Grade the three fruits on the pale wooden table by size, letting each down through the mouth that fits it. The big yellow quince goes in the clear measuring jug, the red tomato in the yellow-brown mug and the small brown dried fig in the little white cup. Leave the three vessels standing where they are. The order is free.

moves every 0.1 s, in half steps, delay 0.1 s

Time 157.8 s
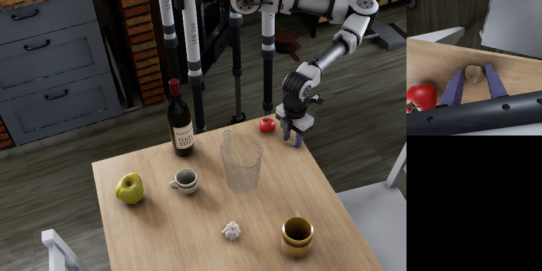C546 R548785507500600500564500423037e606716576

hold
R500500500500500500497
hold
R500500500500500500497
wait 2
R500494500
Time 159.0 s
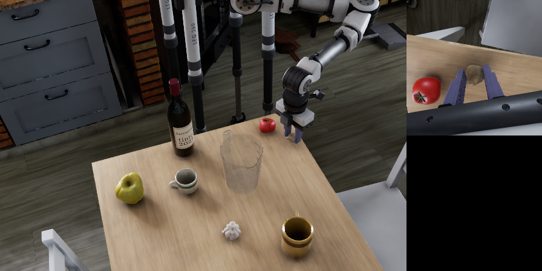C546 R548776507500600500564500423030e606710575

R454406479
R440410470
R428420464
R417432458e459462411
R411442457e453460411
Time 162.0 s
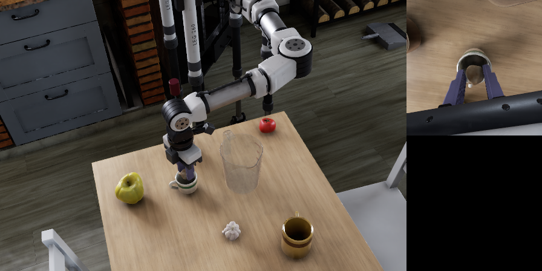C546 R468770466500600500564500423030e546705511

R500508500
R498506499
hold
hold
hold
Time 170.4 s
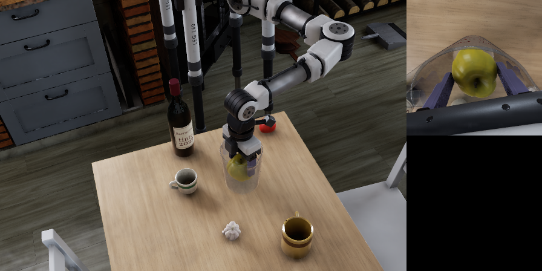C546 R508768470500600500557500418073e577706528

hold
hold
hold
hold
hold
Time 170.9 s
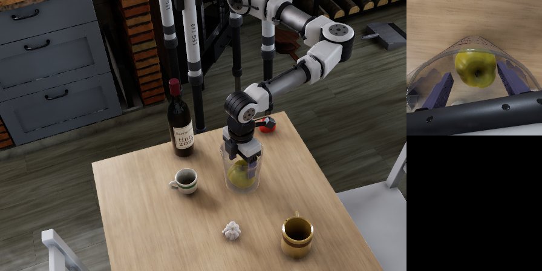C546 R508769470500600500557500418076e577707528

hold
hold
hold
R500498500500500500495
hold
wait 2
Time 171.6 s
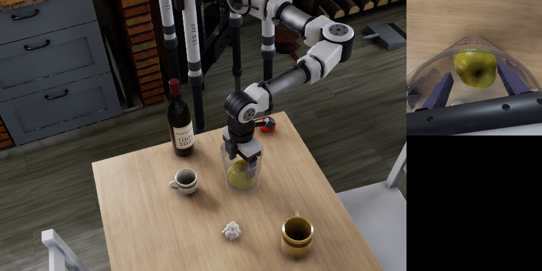C546 R508769470500600500557500418075e577707528

hold
hold
R500498500
R500486500
R500468500
R499442502
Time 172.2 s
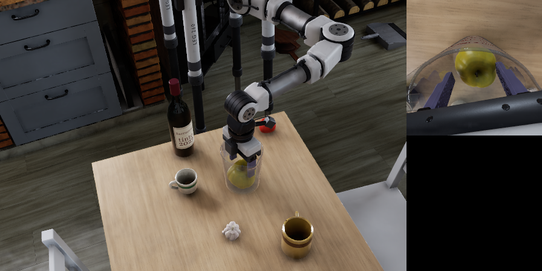C546 R508767470500600500557500418071e577706528

R499424502e498460499
R500412500e499452502
R503410503500500500493e501452504
R510422520e512464514
R518442542e527472528
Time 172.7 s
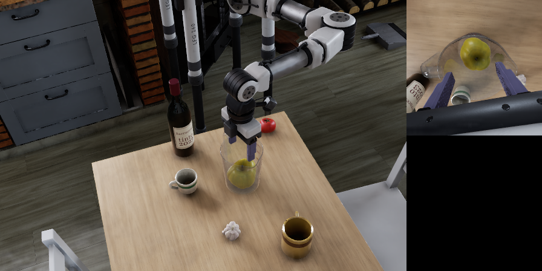C546 R508747471500600500557500418071e578695529

R530474569e545490544
R539502588e557502558
R545526596e564516569
R545538596e559520572
R543548596
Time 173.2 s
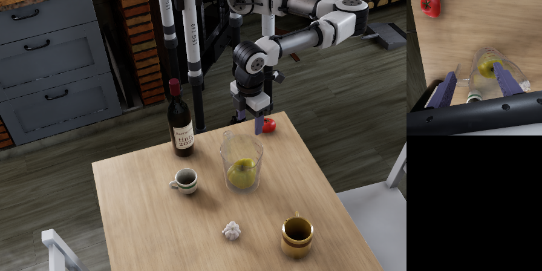C546 R516744490500600500557500418064e591696544

R541552593
R540558591
R539562586501500498500e541528581
R534564576
R530562564
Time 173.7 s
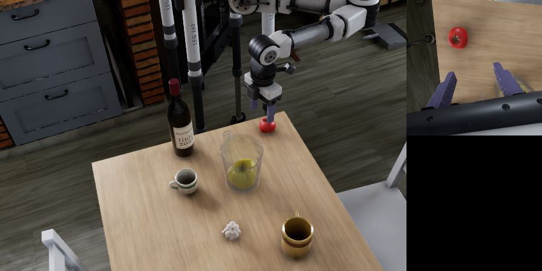C546 R526758514500600500557500418064e603704565

R518554542
R509542524
R503522509
hold
hold
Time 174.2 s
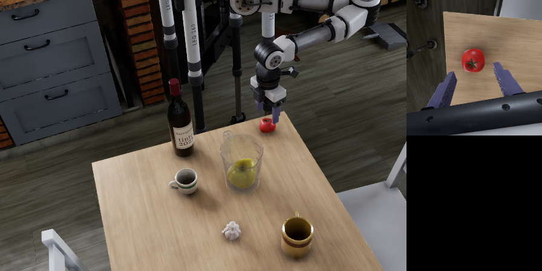C546 R530769522500600500557500418064e605709572

R501500498
R501502498
R500512500
R499526504500500500497
R501542504
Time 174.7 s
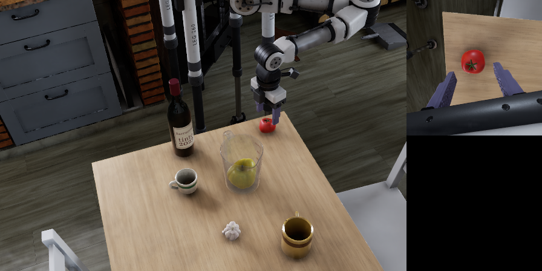C546 R530770522500600500557500418064e605709571

R501552503
R500548500
R500536500500500500497
R500518500
R500506500500500500497
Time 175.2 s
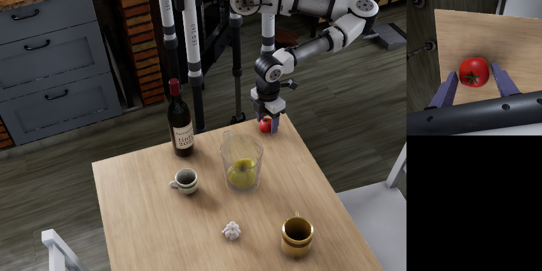C546 R530781522500600500557500418058e605716572

hold
R500500500500500500497
hold
R500500500500500500497
hold
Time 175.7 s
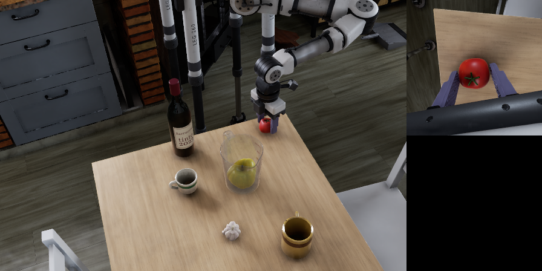C546 R530781522500600500557500418049e605716572

R500500500500500500497
hold
hold
R500492500e502490501
R500478500500500500497e501482498
R506464487500496500500
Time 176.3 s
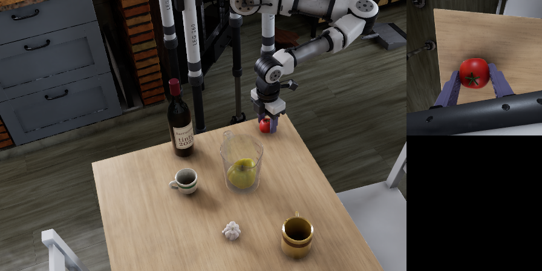C546 R530780522500600500557500418047e605714572

R512458468499494502500
R521456442499490504500
R526456418497486503500
R529458402497484503500e487480462
R527462395497486503500e486482458
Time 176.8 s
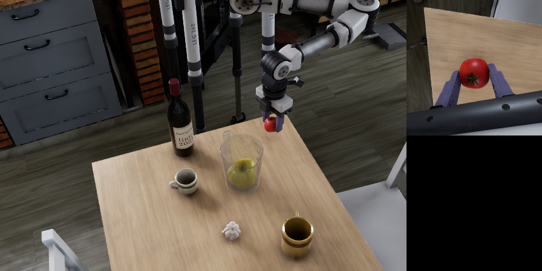C546 R534771512498600499563500422046e604711569

R526464393497486503500e482486452
R522468392497484503500e477490446
R519470390495484503500e475486446
R515472389495484503500e469488440
R513472389495486503500e465486438
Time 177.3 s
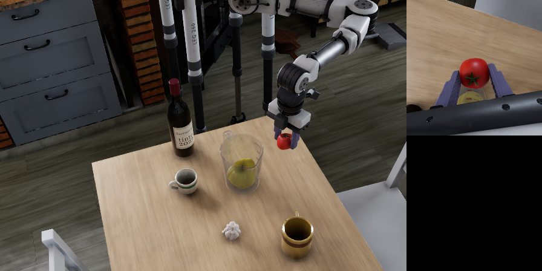C546 R541761481496600496574500432047e598706553

R511476388495486503500e460488435
R507476387495484503500e454490433
R503476385495484503500e446490432
R499480386495484503500e442488433
R497482386495484503500e432488430
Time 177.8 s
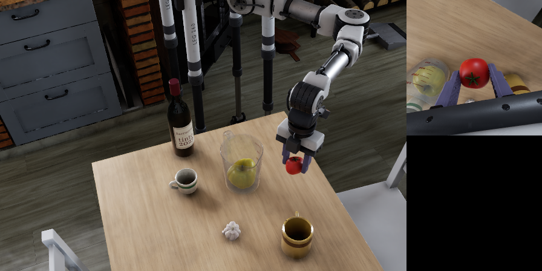C546 R543755453494600492582501443047e585704536

R495486385495486503500e422490429
R491488386495486503500e410492427
R488492393494486500500e404492431
R485496405494486500500e401494436
R488506427496490501500e414496453
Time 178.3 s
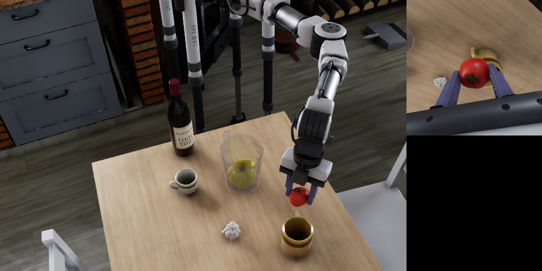C546 R541752425493599488589501453047e562702518

R490514453498492499500e436502471
R497516476e464506486
R499510489498498499500
hold
R500498500498500499500
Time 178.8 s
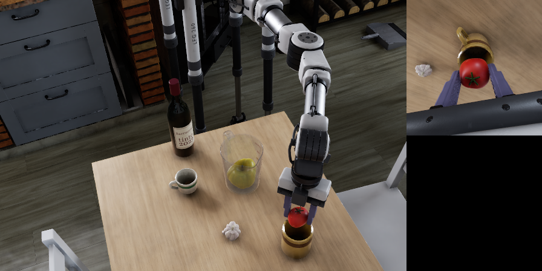C546 R540754416493599486591500458047e553702513

hold
hold
hold
R501506496
R501516492
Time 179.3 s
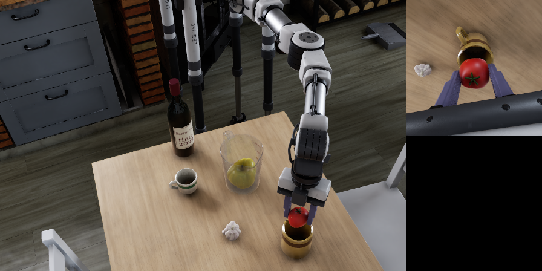C546 R540755415494599486591500458047e553702513

R501530492
R499538496
R501534498
R501522498500500500512
R500512500
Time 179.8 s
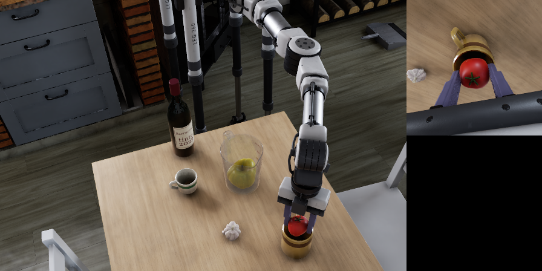C546 R540762414494599486591500458047e551706513

hold
R500504500
hold
R500500500
hold
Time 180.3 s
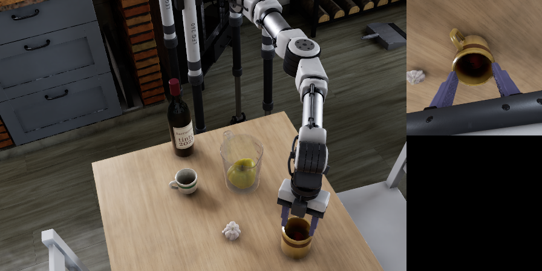C546 R540763414494599486591500458059e551707512

hold
hold
R500484500500500500540
R499464502500500500540
R499434508500500500540
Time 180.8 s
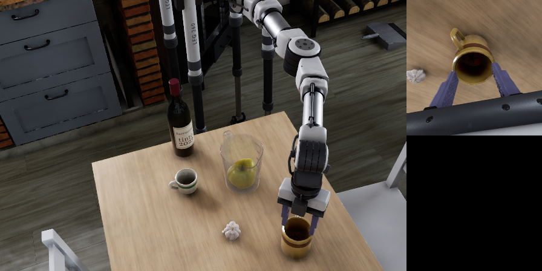C546 R540760414493599486591500458059e551705513

R499416516500500500540e522456509
R498404527500500500540e533450515
R497408535500500500533e541454522
R496428530
R498452520
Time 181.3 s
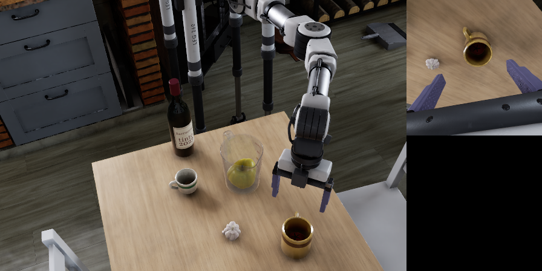C546 R539738421494599485591499458110e559695517

R498478508
hold
hold
hold
hold
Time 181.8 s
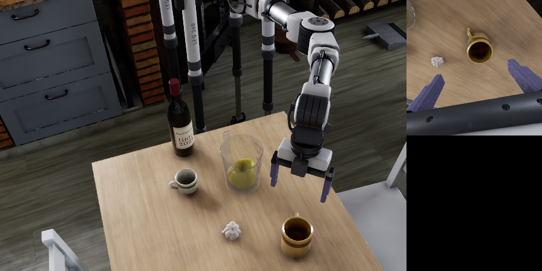C546 R539736422493599486591500458110e560693517

hold
hold
hold
hold
hold
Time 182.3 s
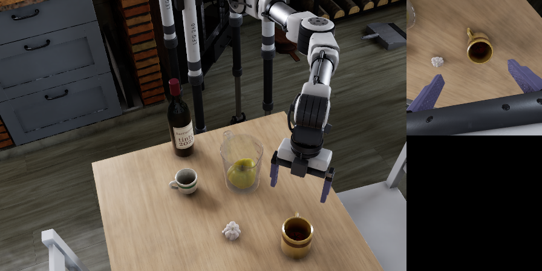C546 R539736422493599486591500458110e560693517

done
